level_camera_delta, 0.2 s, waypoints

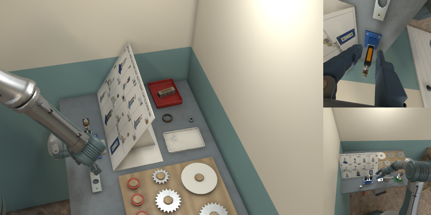R -226 1022 740, -21 79 57, -96 -6 -27, 38. Base. Camera 1145, 3 73 68, 100 -4 0

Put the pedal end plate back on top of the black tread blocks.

R507535474463498493500 B500500500
